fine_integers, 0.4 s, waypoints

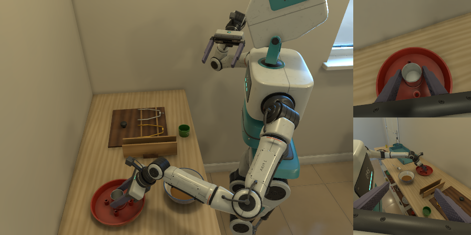R 271 -118 393, 28 82 -50, 92 -38 -10, 128. L 613 403 46, 67 1 -74, 1 -100 0, 59. Base. Camera 289 1005 930, 12 -78 -61, -99 -15 0
27114,-11817,39278,-19295,-12184,-10323,12800,61345,40303,4614,-29266,-186,-11287,5854,0,0,0

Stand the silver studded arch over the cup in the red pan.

27114,-11818,39283,-19295,-12184,-10322,12800,61236,40328,4914,-29278,-191,-11278,7766,-1,-1,-4
